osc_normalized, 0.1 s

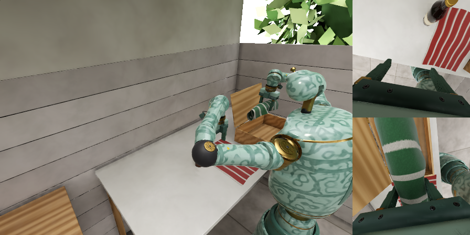R 385 -266 317, 10 1 -99, -99 2 -10, 62. L 359 269 294, 0 -1 -100, 1 -100 1, 100. Base. Camera -126 902 827, 71 -55 -44, -64 -77 -5

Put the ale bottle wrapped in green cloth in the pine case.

[-0.018, -0.161, -0.064, 0.002, 0.071, -0.004, 0.05, 0.000, 0.000, 0.000, 0.000, 0.000, 0.000, -0.82, 0.000, 0.000, 0.000]
